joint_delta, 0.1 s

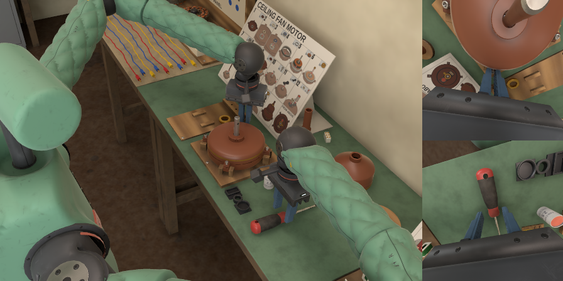R joints 106 44 -104 126 -79 82 -100, 592 -115 41, -6 0 -100, 2 100 0, 42. L joints 113 51 -110 118 101 -82 -73, 679 220 66, 0 0 -100, -69 72 0, 8. Torso joints 444. Camera 59 -757 963, 35 68 -65, 89 -46 -1

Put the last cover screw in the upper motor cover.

R483498493501479490505500 L500501500501500500500511
